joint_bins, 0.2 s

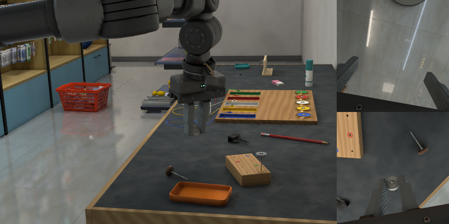R joints 3 97 -4 80 -83 15 40, 354 -700 91, 13 11 -99, -64 76 0, 21. L joints 140 -15 -133 75 -42 60 -172, 526 -46 277, 0 0 -100, 0 100 0, 110. Torso joints 688. Camera -726 -890 418, 94 22 -25, 21 -98 -4

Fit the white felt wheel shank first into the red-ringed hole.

79 158 139 126 146 144 115 0 128 128 127 127 128 129 128 255 127
